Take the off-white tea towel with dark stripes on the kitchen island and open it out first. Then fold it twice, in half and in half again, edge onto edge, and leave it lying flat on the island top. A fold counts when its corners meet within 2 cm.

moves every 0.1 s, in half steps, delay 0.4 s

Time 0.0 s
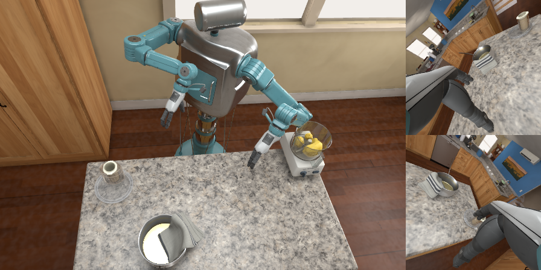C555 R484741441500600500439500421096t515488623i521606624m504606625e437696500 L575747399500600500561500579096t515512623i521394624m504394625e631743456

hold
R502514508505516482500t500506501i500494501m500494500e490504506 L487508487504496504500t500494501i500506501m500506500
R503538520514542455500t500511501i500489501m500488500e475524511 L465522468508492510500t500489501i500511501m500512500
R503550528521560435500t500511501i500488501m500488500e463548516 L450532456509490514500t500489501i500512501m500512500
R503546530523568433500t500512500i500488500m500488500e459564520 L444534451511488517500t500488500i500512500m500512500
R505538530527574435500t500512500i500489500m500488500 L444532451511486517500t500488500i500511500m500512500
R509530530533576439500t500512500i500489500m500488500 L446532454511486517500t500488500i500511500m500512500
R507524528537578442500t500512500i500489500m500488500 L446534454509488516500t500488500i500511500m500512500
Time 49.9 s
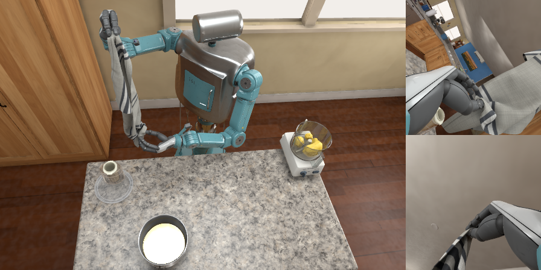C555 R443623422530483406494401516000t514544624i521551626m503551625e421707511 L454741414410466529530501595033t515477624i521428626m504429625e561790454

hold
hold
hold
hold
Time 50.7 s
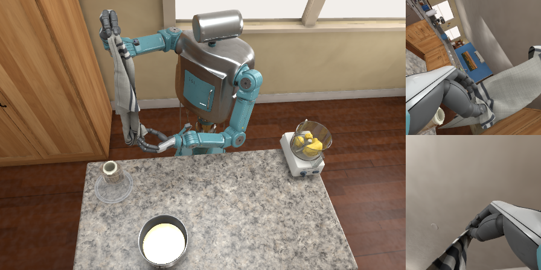C555 R443623422530483406494401516000t514544624i521551626m503551625e421707511 L454741414410466529530501595042t515482624i521425625m504425625e561790454

L561518469496518492500
L560518467496516492500
L564518465496516492500e579362427
L566518463496516492500
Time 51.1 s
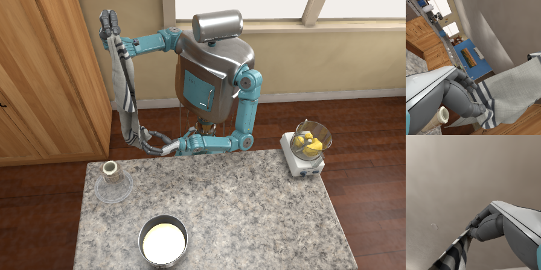C555 R443623422530483406494401516000t514544624i521551626m503551625e421707511 L460743412411470535536501593042t515482624i521425625m504425625e572785444

L566518467496518490500
L563520469494518490500
L549518476496514492500
L525510487
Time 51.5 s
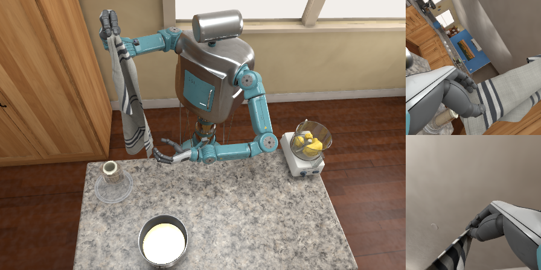C555 R443623422530483406494401516000t514544624i521551626m503551625e421707511 L473746405415475546547501588042t515482624i521425625m504425625e593759426

L506504498500504498500
hold
hold
hold
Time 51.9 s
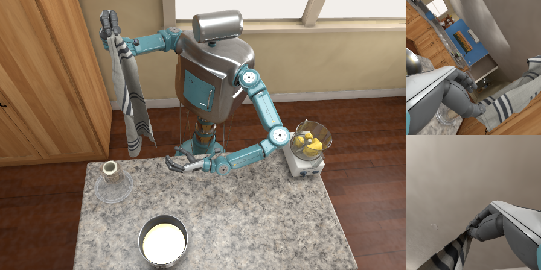C555 R443623422530483406494401516000t514544624i521551626m503551625e421707511 L486750399419482556557500582042t515482624i521425625m504425625e601743422

hold
hold
hold
hold
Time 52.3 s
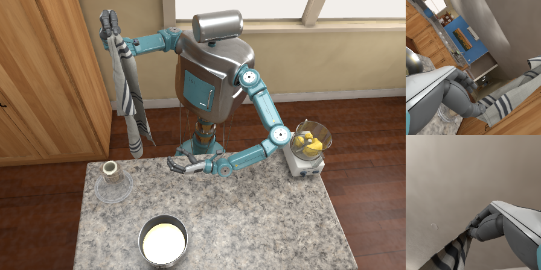C555 R443623422530483406494401516000t514544624i521551626m503551625e421707511 L487751399420482557558500581042t515482624i521425625m504425625e601742421

hold
hold
hold
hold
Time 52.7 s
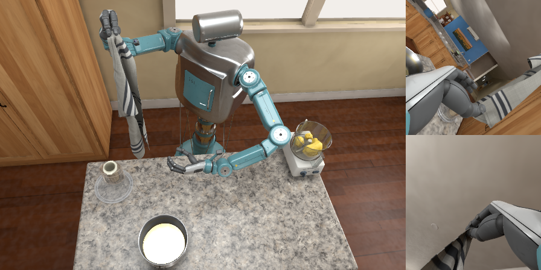C555 R443623422530483406494401516000t514544624i521551626m503551625e421707511 L487751399420482557558500581042t515482624i521425625m504425625e601742421

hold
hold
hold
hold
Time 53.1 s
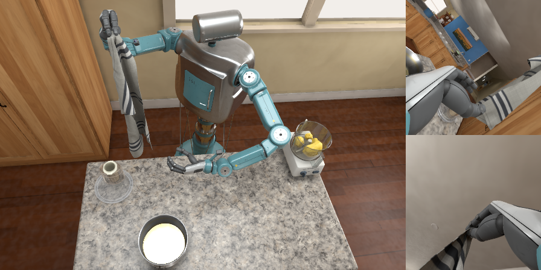C555 R443623422530483406494401516000t514544624i521551626m503551625e421707511 L487751399420482557558500581042t515482624i521425625m504425625e601742421

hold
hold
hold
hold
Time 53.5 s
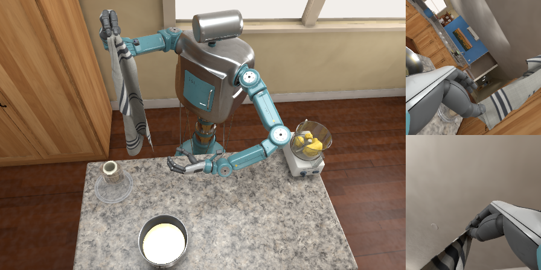C555 R443623422530483406494401516000t514544624i521551626m503551625e421707511 L487751399420482557558500581042t515482624i521425625m504425625e601742421

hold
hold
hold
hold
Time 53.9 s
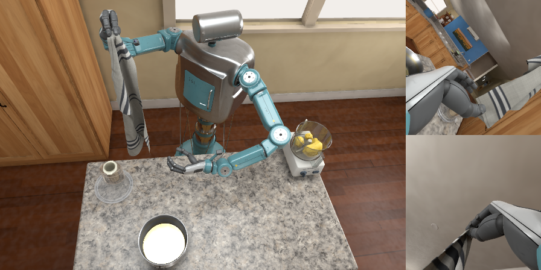C555 R443623422530483406494401516000t514544624i521551626m503551625e421707511 L487751399420482557558500581042t515482624i521425625m504425625e601742421

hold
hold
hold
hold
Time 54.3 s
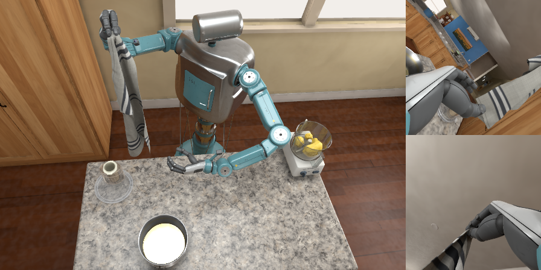C555 R443623422530483406494401516000t514544624i521551626m503551625e421707511 L487751399420482557558500581042t515482624i521425625m504425625e601742421

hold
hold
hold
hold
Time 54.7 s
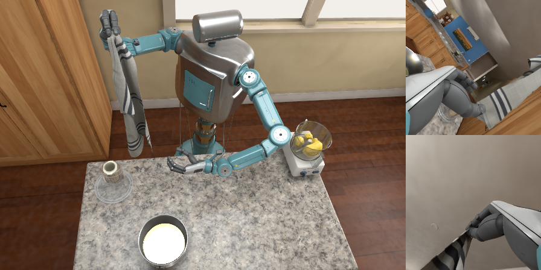C555 R443623422530483406494401516000t514544624i521551626m503551625e421707511 L487751399420482557558500581042t515482624i521425625m504425625e601742421

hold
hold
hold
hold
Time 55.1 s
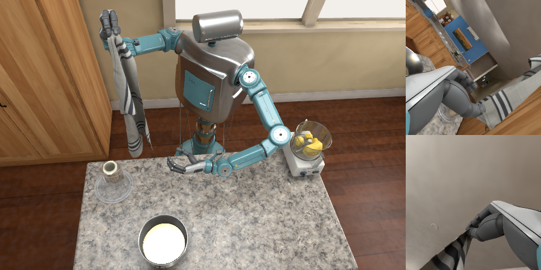C555 R443623422530483406494401516000t514544624i521551626m503551625e421707511 L487751399420482557558500581042t515482624i521425625m504425625e601742421

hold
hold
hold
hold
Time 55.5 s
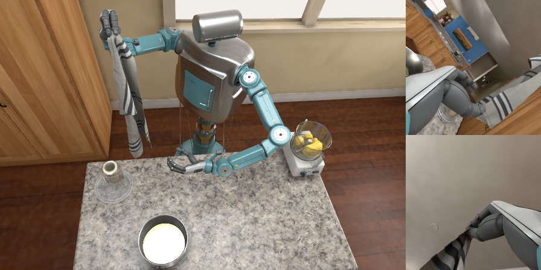C555 R443623422530483406494401516000t514544624i521551626m503551625e421707511 L487751399420482557558500581042t515482624i521425625m504425625e601742421

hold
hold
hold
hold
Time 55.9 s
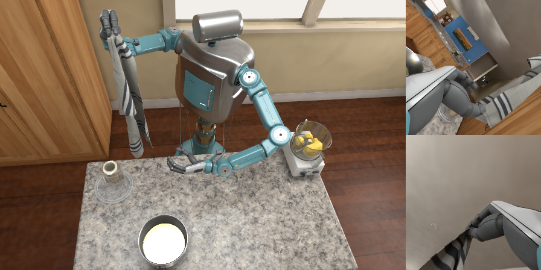C555 R443623422530483406494401516000t514544624i521551626m503551625e421707511 L487751399420482557558500581042t515482624i521425625m504425625e601742421

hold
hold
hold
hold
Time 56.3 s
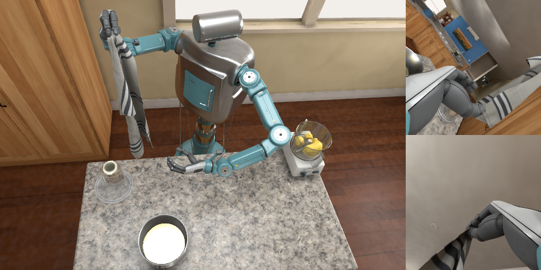C555 R443623422530483406494401516000t514544624i521551626m503551625e421707511 L487751399420482557558500581042t515482624i521425625m504425625e601742421

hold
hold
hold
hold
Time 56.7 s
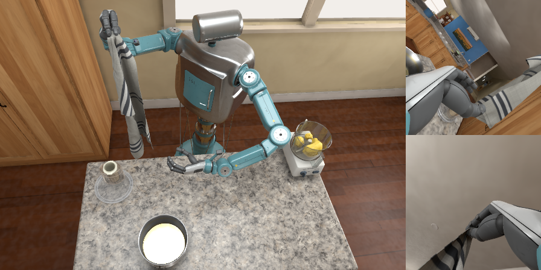C555 R443623422530483406494401516000t514544624i521551626m503551625e421707511 L487751399420482557558500581042t515482624i521425625m504425625e601742421

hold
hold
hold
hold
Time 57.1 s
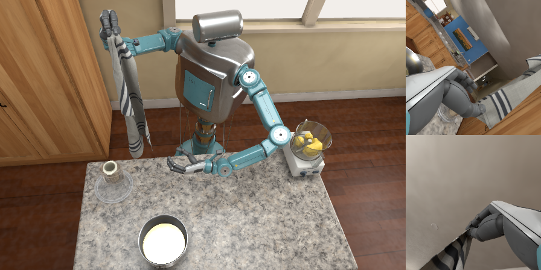C555 R443623422530483406494401516000t514544624i521551626m503551625e421707511 L487751399420482557558500581042t515482624i521425625m504425625e601742421

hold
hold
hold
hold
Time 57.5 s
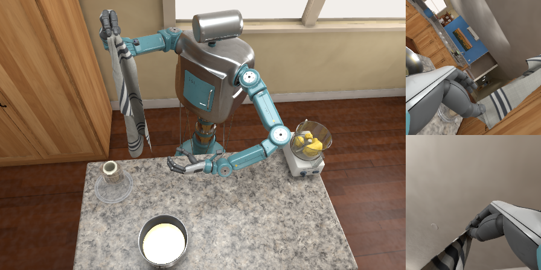C555 R443623422530483406494401516000t514544624i521551626m503551625e421707511 L487751399420482557558500581042t515482624i521425625m504425625e601742421

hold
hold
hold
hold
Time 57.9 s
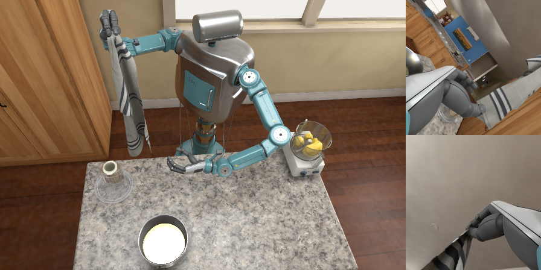C555 R443623422530483406494401516000t514544624i521551626m503551625e421707511 L487751399420482557558500581042t515482624i521425625m504425625e601742421

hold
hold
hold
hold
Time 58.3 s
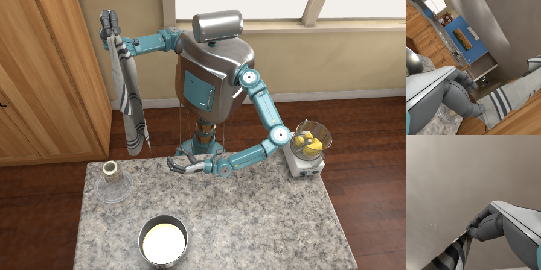C555 R443623422530483406494401516000t514544624i521551626m503551625e421707511 L487751399420482557558500581042t515482624i521425625m504425625e601742421

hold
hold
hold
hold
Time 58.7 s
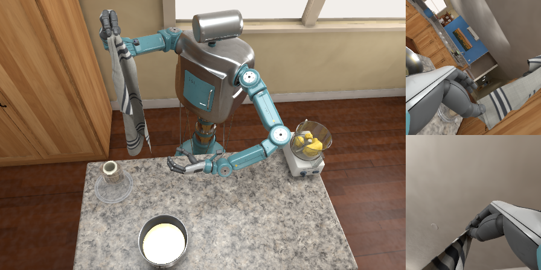C555 R443623422530483406494401516000t514544624i521551626m503551625e421707511 L487751399420482557558500581042t515482624i521425625m504425625e601742421

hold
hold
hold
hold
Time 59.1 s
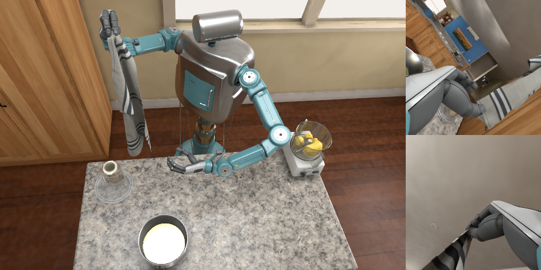C555 R443623422530483406494401516000t514544624i521551626m503551625e421707511 L487751399420482557558500581042t515482624i521425625m504425625e601742421

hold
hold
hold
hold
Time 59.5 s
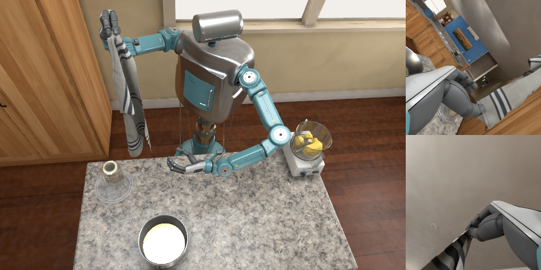C555 R443623422530483406494401516000t514544624i521551626m503551625e421707511 L487751399420482557558500581042t515482624i521425625m504425625e601742421

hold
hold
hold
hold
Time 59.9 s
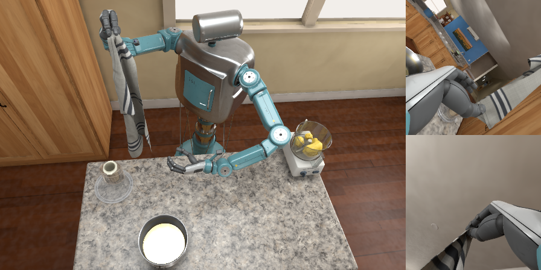C555 R443623422530483406494401516000t514544624i521551626m503551625e421707511 L487751399420482557558500581042t515482624i521425625m504425625e601742421

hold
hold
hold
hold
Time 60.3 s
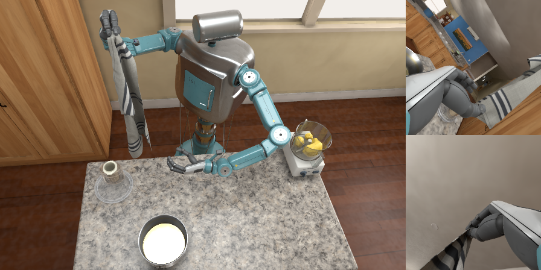C555 R443623422530483406494401516000t514544624i521551626m503551625e421707511 L487751399420482557558500581042t515482624i521425625m504425625e601742421

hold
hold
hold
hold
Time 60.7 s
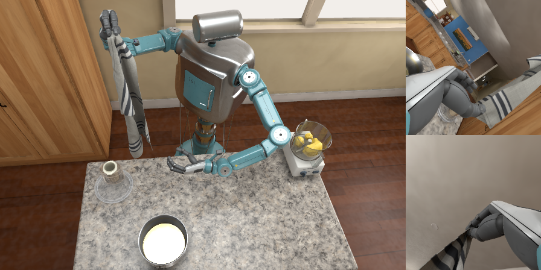C555 R443623422530483406494401516000t514544624i521551626m503551625e421707511 L487751399420482557558500581042t515482624i521425625m504425625e601742421

L478502499494512496500t500498500i500501500
L454506500490524492500t500493499i500504499m500502499
L442506503488528489500t500497500i500502500m500501500
L444508504487528487500t500501500i500500501
L446506504487530487500i500498501
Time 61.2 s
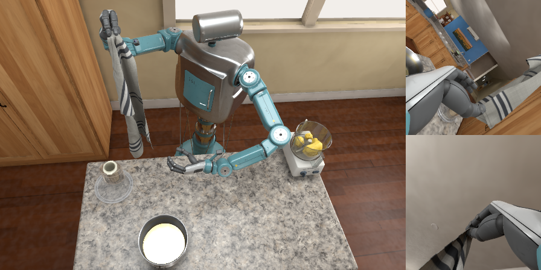C555 R443623422530483406494401516000t514544624i521551626m503551625e421707511 L487751399420482557558500581042t515482624i521425625m504425625e601742421

L448506506489528487500i500499500
L452506510488526489500
L457506514490522492500
L465504520494512494500
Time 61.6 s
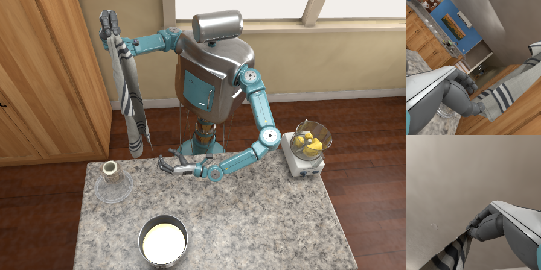C555 R443623422530483406494401516000t514544624i521551626m503551625e421707511 L477753400432493573573501569037t515478624i521427625m504426625e586739416

L473502525
L479504527500500500500
L483502531
L483502531
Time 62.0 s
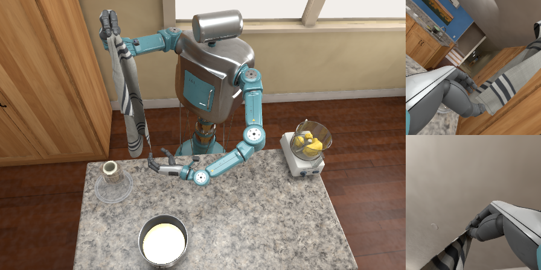C555 R443623422530483406494401516000t514544624i521551626m503551625e421707511 L467754402447504585585500553039t515480624i521426625m504426625e569735414

L485502529
L491500520
hold
L500500500
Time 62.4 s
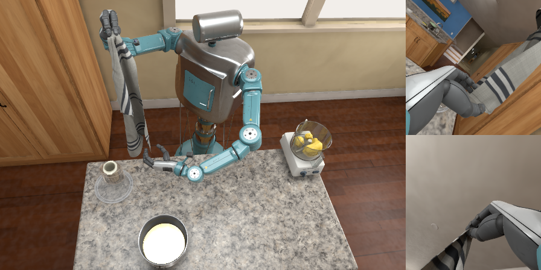C555 R443623422530483406494401516000t514544624i521551626m503551625e421707511 L462755408449505586586500551039t515480624i521426625m504426625e567735414

hold
hold
hold
hold
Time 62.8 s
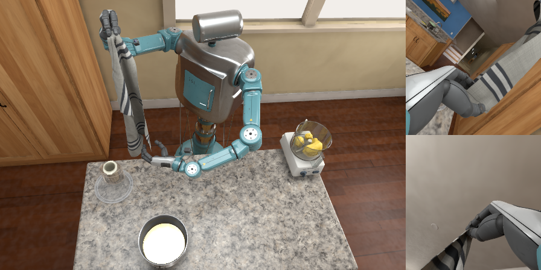C555 R443623422530483406494401516000t514544624i521551626m503551625e421707511 L460755412448505586586500552039t515480624i521426625m504426625e567736414

hold
hold
hold
hold
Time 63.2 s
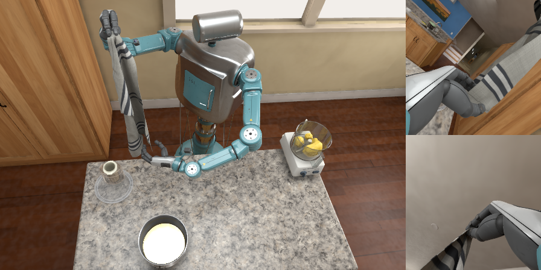C555 R443623422530483406494401516000t514544624i521551626m503551625e421707511 L460755412448505586586500552039t515480624i521426625m504426625e567736414

hold
hold
hold
hold
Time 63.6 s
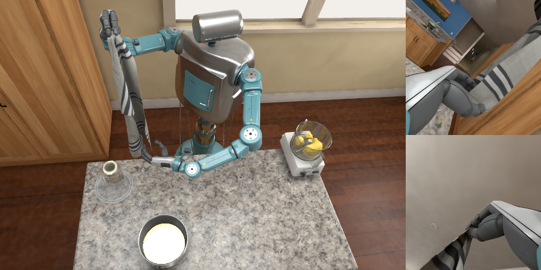C555 R443623422530483406494401516000t514544624i521551626m503551625e421707511 L460755412449505586586500552039t515480624i521426625m504426625e567736414

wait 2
Lt500496500i500504500m500504500
Lt500495500i500505500m500505500
Li500505500m500505500
Lt500496500i500505500m500505500
Lt500497500i500505500m500505500
Lt500497500i500505500m500505500
Lt500496500i500505500m500505500
Lt500496500i500505500m500505500
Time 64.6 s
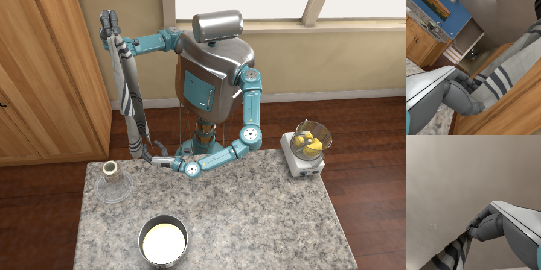C555 R443623422530483406494401516000t514544624i521551626m503551625e421707511 L460755412449505586586500552031t515476624i521430625m504430625e567736414

Lt500496500i500505500m500505500
Lt500496500i500505500m500505500
Lt500496500i500506500m500505500
Lt500496500i500506500m500505500
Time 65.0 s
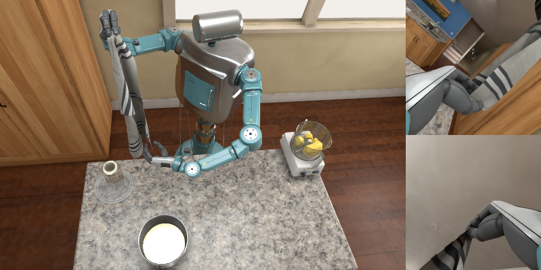C555 R443623422530483406494401516000t514544624i521551626m503551625e421707511 L460755412449505586586500552021t515473624i521436625m504436625e567736414

Lt500496500i500506500m500505500
Lt500496500i500505500m500505500
Lt500496500m500504500
Lt500495500
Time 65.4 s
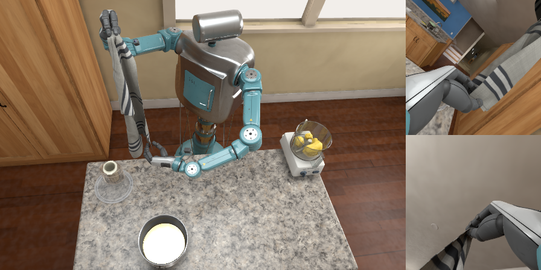C555 R443623422530483406494401516000t514544624i521551626m503551625e421707511 L460755412449505586586500552010t515468624i521443626m504442625e567736414

Lt499495500i500505498m500505499
Lt499495500m500505500
Lt500493500
Lt501488496i499508497m500504498
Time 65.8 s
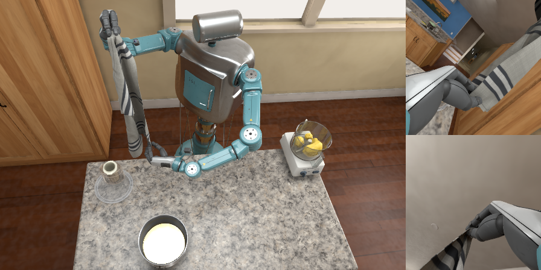C555 R443623422530483406494401516000t514544624i521551626m503551625e421707511 L460755412449505586586500552000t516463624i521448626m504448626e567736414

Lt503473488i497517492m501509494
Lt505462479i496525487m501514491
Lt506461478i496525486
Lt506462479i495524487
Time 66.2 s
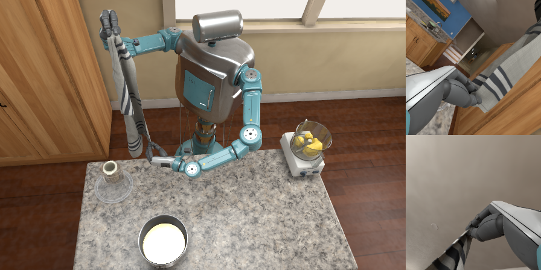C555 R443623422530483406494401516000t514544624i521550626m503551625e421707511 L460755412449505586586500552000t515462626i522450625m504451627e567736414

hold
hold
Li496524486
Lt506461479
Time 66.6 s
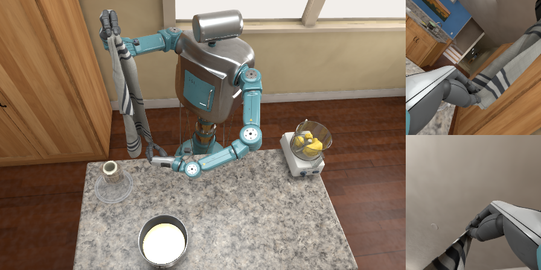C555 R443623422530483406494401516000t514544624i521550626m503551625e421707511 L460755412449505586586500552000t514460625i522452625m505451626e567736414

hold
hold
hold
hold
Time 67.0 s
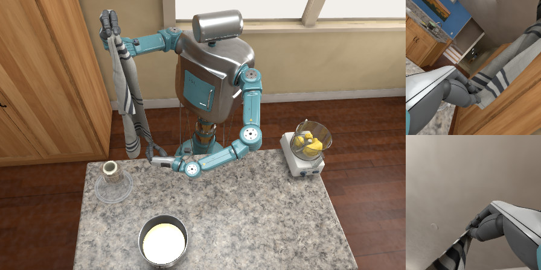C555 R443623422530483406494401516000t514544624i521550626m503551625e421707511 L460755412448505586586500552000t514460625i522452625m505451626e567736414

hold
hold
hold
hold
hold
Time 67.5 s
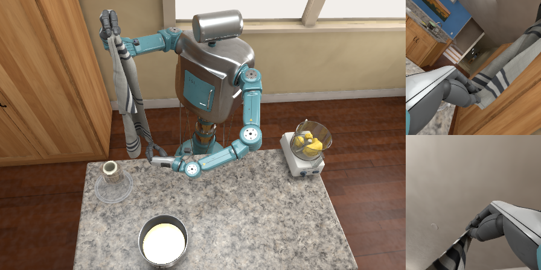C555 R443623422530483406494401516000t514544624i521550626m503551625e421707511 L460755412448505586586500552000t514460625i522452625m505451626e567736414

hold
R500502500 L504490490496494502500
R500504500 L509480478492488504500
R500506500502502500500 L513474473490486506500
R500508500 L515472471490484508500
